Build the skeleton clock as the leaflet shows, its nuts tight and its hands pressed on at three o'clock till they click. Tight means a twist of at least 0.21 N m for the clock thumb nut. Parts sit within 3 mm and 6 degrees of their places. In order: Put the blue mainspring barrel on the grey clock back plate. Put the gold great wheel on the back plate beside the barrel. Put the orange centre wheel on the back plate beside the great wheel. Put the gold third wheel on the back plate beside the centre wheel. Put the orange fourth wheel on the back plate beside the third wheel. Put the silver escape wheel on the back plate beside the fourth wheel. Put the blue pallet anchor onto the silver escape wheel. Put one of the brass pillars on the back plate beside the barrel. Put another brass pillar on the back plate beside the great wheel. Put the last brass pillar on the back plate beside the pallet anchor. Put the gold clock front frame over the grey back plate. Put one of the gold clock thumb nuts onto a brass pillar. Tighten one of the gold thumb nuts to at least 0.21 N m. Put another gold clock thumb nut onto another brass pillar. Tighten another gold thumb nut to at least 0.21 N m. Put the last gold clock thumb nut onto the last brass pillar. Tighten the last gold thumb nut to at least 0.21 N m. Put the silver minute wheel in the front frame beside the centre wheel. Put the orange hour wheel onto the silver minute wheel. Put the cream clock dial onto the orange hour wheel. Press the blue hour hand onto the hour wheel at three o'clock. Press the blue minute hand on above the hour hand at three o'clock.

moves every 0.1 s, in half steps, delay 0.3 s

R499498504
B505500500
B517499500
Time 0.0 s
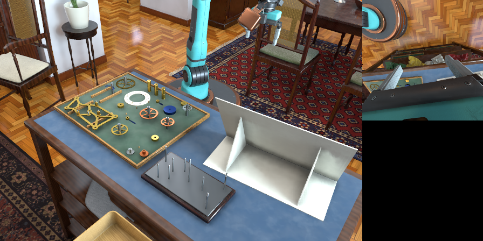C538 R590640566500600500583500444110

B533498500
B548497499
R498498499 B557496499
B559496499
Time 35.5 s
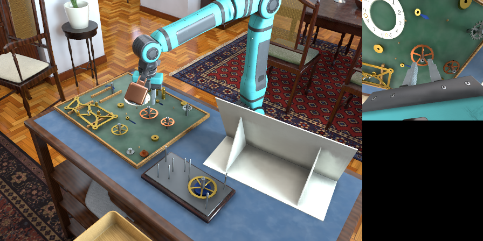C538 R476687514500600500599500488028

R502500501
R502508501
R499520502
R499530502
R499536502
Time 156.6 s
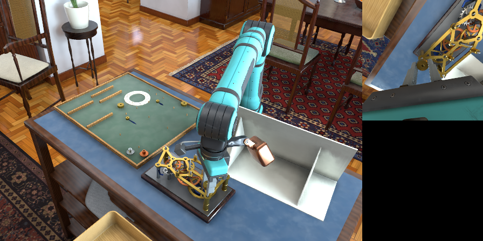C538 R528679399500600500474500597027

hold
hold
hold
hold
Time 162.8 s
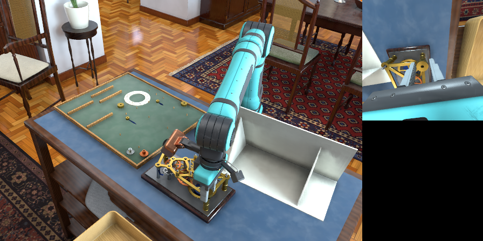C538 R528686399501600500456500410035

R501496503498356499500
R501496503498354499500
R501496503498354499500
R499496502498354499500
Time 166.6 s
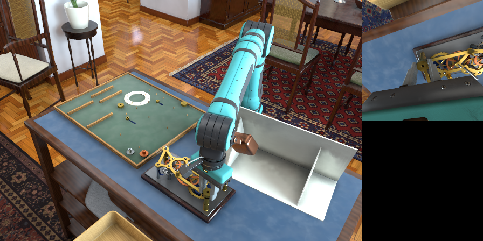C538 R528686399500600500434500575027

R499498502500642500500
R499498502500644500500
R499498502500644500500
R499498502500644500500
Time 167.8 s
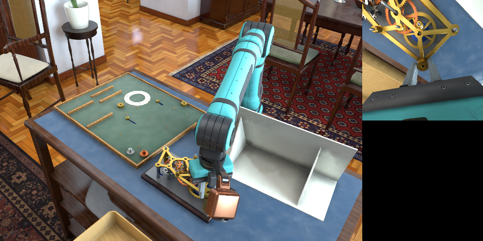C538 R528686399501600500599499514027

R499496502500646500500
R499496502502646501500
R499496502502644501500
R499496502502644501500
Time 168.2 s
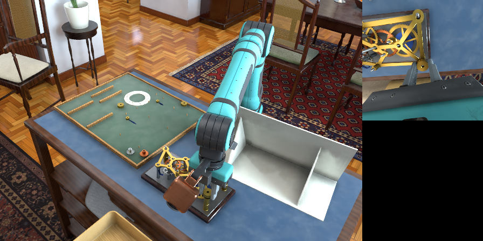C538 R528686399501600500580499440027

R499496502502644501500
R499496502502644501500
R499496502502644501500
R499496502500646500500
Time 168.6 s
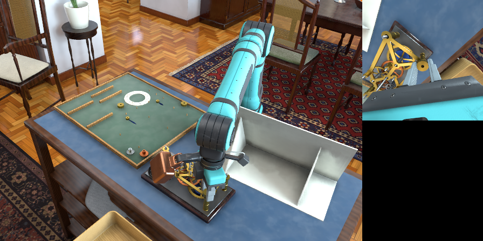C538 R528686399500600500514500401027

R499496502501646498500
R499496502501646498500
R499496502501642498500
R499496502501628498500
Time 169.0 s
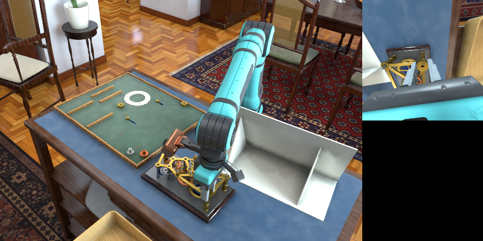C538 R528686399500600500439500420027

R499496502501608498515
R499496502501572498508
R499496502501540498500
hold
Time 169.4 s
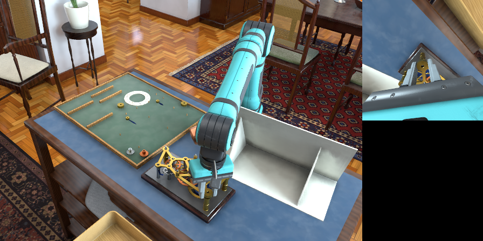C538 R528686399500600500401500483027

hold
hold
hold
hold
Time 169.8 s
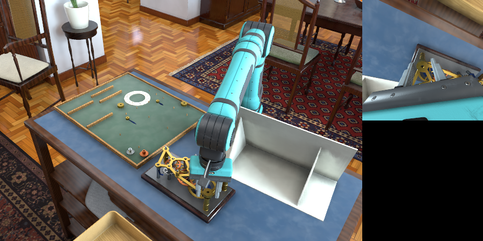C538 R528686399500600500400500508042

R501496503500494500500
R501496503500472500500
R501496503500442500500
R499498502498406499500
R499498502498380499500
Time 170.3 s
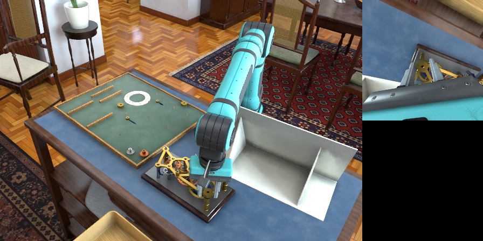C538 R528686399500600500400500507035

R499498502497364501500
R499496504499358502500
R499496504499356502500
R501496504499356502500
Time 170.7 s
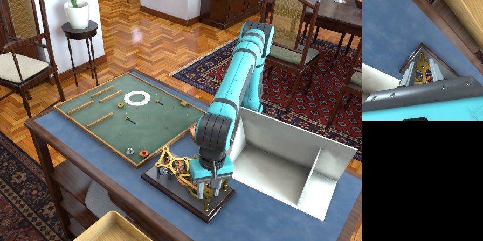C538 R528686399501600500405501467035

R501498503498356499500
R501498503498356499500
R499498502498356499500
R499498502497356501500
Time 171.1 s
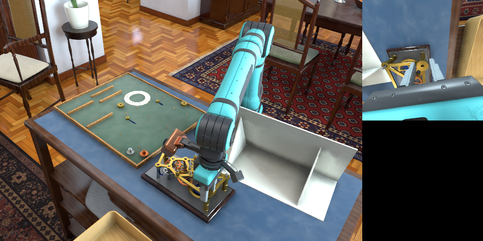C538 R528686399500600501464501407035

R499496502497356501500
R499496502497356501500
R499496504498356499500
R499496504498356499500
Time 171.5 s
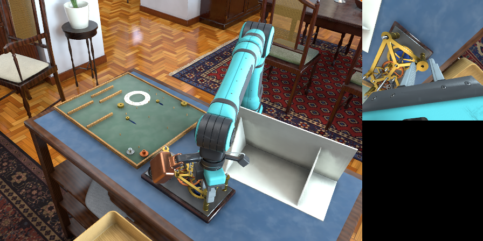C538 R528686399501600501531500405035

R499496504500356500500
R501496503498356499500
R501498503500354500500
R499498502498354499500
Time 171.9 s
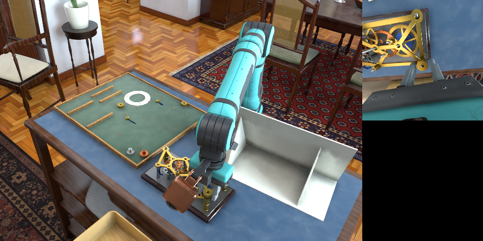C538 R528686399500600500589500455035

R499498502500354500500
R499496502498356499500
R499496502500356500500
R499496502500356500500
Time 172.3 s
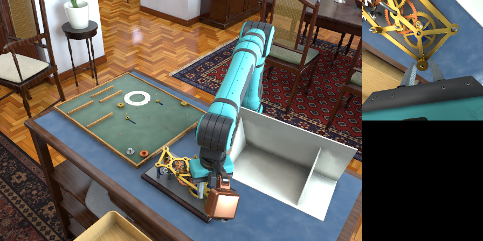C538 R528686399500600500595500532035

R499498504500356500500
R499498502500356500500
R499498504501356498500
R499496502500358500500
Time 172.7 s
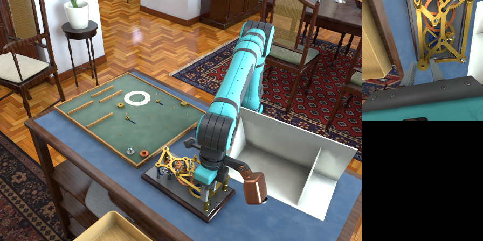C538 R528686399500600500545500589035

R499498502500372500500
R501498503500392500500
R501496503502428501500
R499496502502460501500
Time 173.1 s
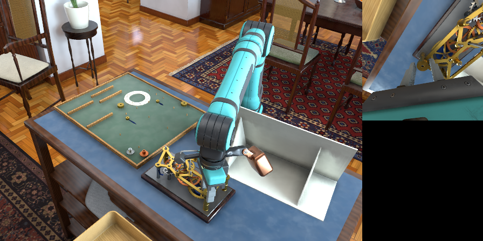C538 R528686399500600500469501595035

R499496502
R499498502500496500487
hold
hold
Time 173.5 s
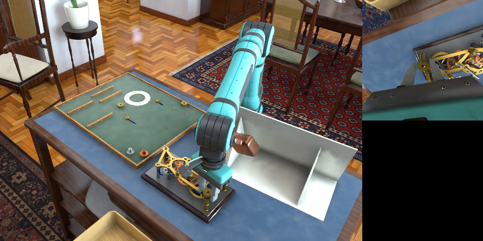C538 R528686399500600500428500569035

hold
hold
R501496503500500500493
R501496503500500500504
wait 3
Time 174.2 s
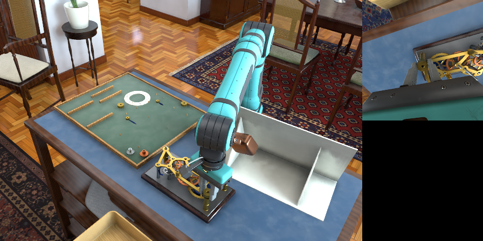C538 R528686399500600500427500568027

hold
R501496503500528500500
R501496503500558500500
R501496503500596500500
R501496503500622500500
R501496503500636500500
R501496503500644500500
R501496503500644500500
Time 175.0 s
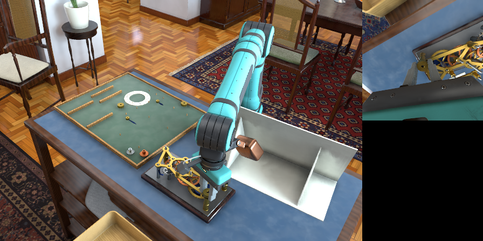C538 R528686399500600500444500583027

R501496503500646500500
R501496503500646500500
R501496503500646500500
R502496501500646500500
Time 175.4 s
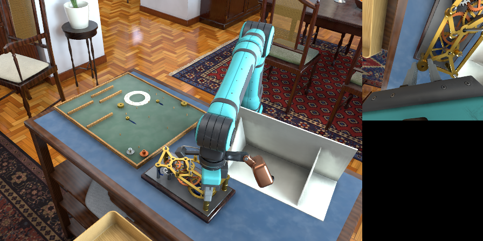C538 R528686399500600500515500599027

R500496500500646500500
R500496500500646500500
R500496500498646499500
R500496500497646501500
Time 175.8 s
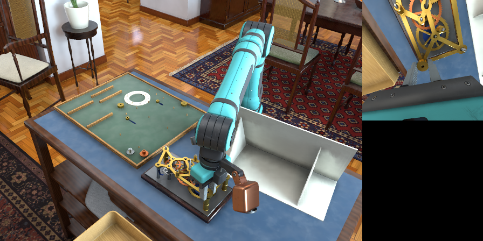C538 R528686399500600501586500551027

R500496500499646502500
R500496500499646502500
R500496500500646500500
R499496502500646500500
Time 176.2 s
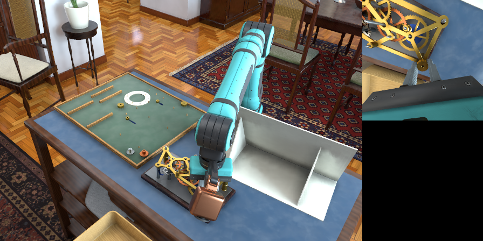C538 R528686399501600501599499485027

R499496502500646500500
R499496502500646500500
R499496502502646501500
R499496502502644501500
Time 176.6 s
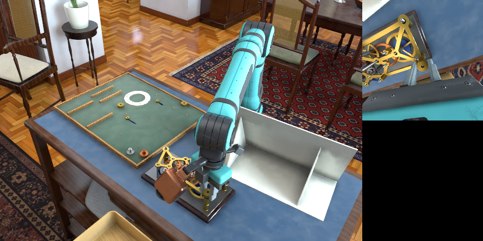C538 R528686399501600500559500419027

R499496502502644501500
R499496502502644501500
R499496502503644499500
R499496502501644498500
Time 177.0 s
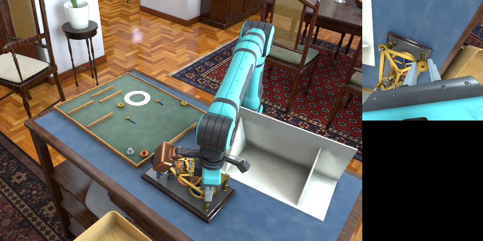C538 R528686399500600500484500401027

R499496504501642498500
R499496504501630498500
R499496504501610498515
R499496504501572498508
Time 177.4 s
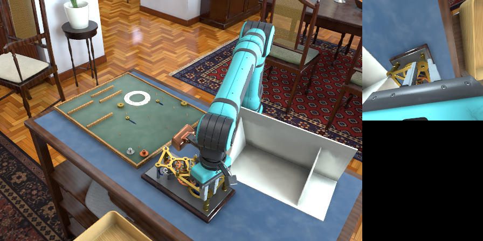C538 R528686399500600500414500449027

R499496502501538498500
hold
R501498503500500500500
R501496503500474500500
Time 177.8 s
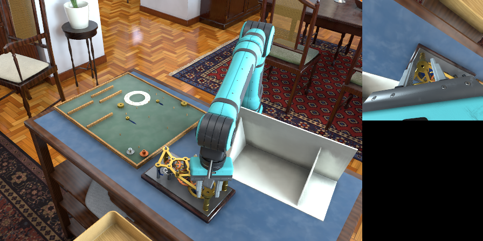C538 R528686399500600500400500501042

R501496504498442499500
R499496502498406499500
R499498502500380500500
R499498502500364500500
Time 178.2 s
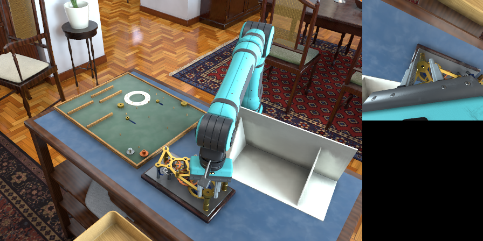C538 R528686399500600500400500505035

R499498502500358500500
R499496504500356500500
R499496504497356501500
R501496504497356501500
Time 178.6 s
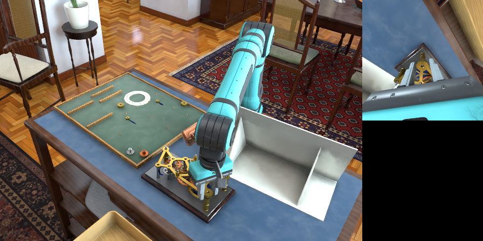C538 R528686399500600500413501451035

R501496503497354501500
R501496503497354501500
R499498502498354499500
R499498502498356499500
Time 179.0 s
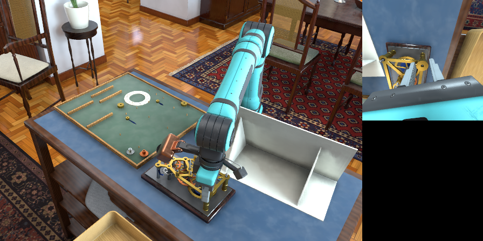C538 R528686399501600500473501404035

R499498504500356500500
R499496502497356501500
R499496502498356499500
R499496502498356499500
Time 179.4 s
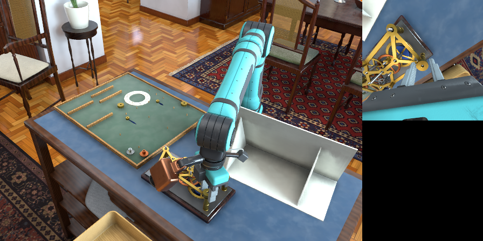C538 R528686399501600500550500413035

R499498504498356499500
R499498504498356499500
R501496504498356499500
R501496503500356500500
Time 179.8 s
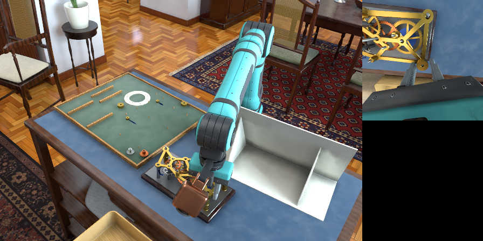C538 R528686399500600500599500483035

R499496502500356500500
R499498502500354500500
R499498502500354500500
R499498502500354500500
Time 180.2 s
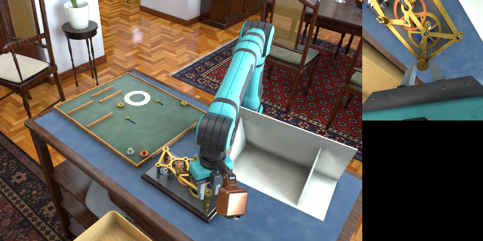C538 R528686399500600500587500549035

R499496502500356500500
R499496502500356500500
R499496502500358500500
R501498503500372500500
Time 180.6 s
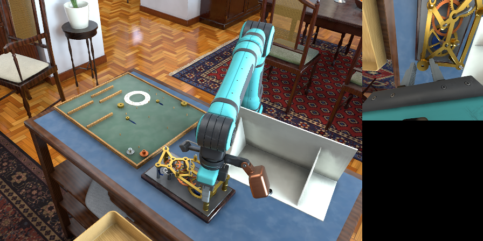C538 R528686399500600500526500597035

R501498503500392500500
R499498504502428501500
hold
hold
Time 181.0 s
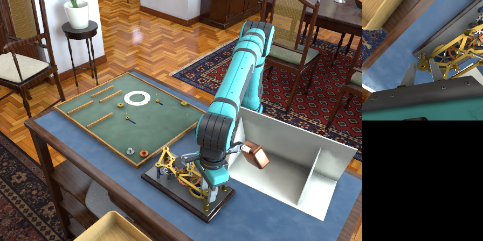C538 R528686399500600499451501587035

R501496503500496500487
R501496503
hold
hold
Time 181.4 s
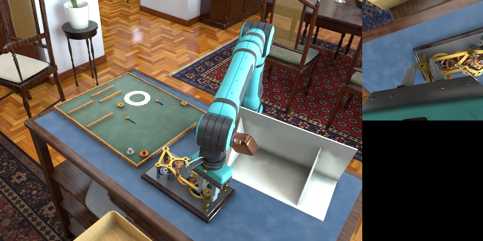C538 R528686399500600500427500568035

R501496503500500500493
R501496503500500500504
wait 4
R501496503500528500500
R501496503500558500500
R501496503500596500500
R501496503500622500500
R501496503500636500500
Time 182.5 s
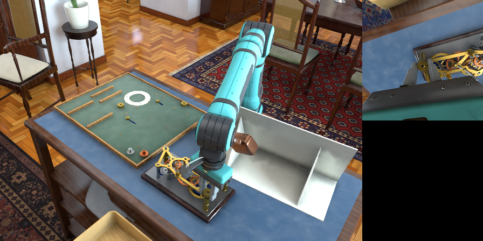C538 R528686399500600500427500569027

R501496503498644499500
R501496503498646499500
R501496503498646499500
R501496503498646499500
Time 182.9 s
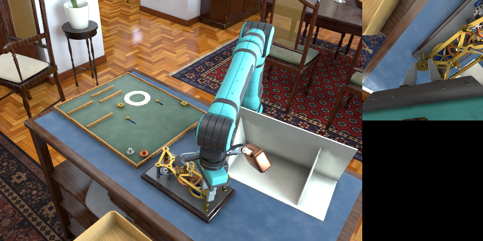C538 R528686399500600501476499597027

R501496503498646499500
R499496502498646499500
R499496502500646500500
R499496502500646500500
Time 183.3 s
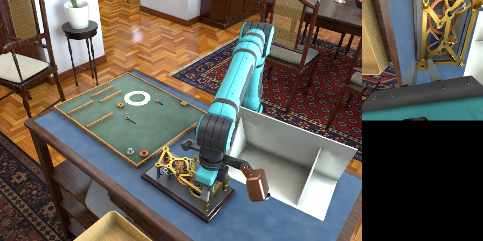C538 R528686399500600501552499586027

R500496500500646500500
R500496500500644500500
R500496500500644500500
R499496502500644500500
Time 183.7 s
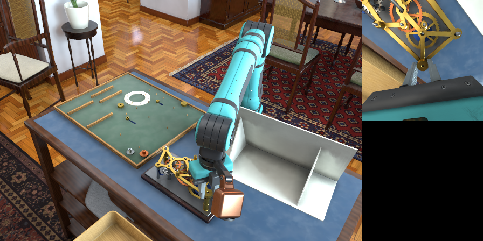C538 R528686399501600500599499514027

R499496502499644502500
R499496502501644503500
R499496502502644501500
R499496502502646501500
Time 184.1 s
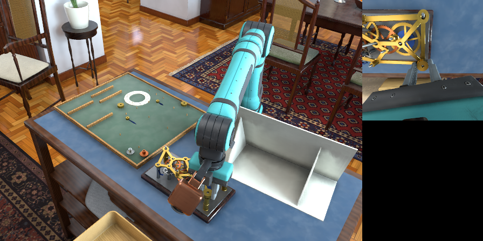C538 R528686399501600500585499448027

R499496502502646501500
R499496502502646501500
R499496502502644501500
R499496502502644501500
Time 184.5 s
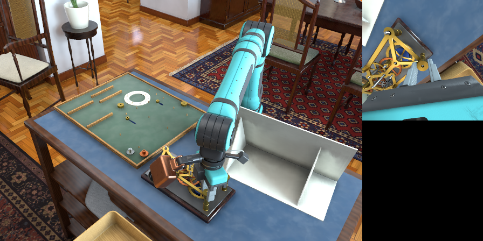C538 R528686399501600500524500403027

R499496502501644498500
R499496502501644498500
R499496502501642498500
R499494502501630498500
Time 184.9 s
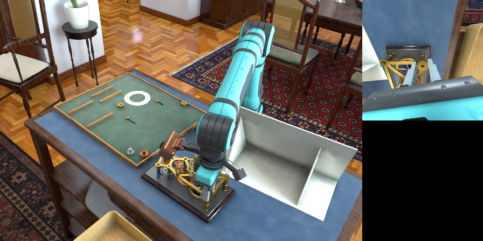C538 R528687399500600500448500415027

R499494502501610498514
R499494502501572498508
R499496502501538498500
hold
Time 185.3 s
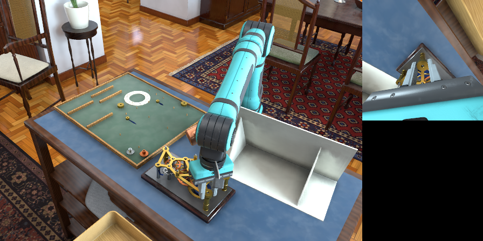C538 R528687399500600500403500475027

R501498504500500500500
R501498504500472500500
R501498504500442500500
R499498502500406500500
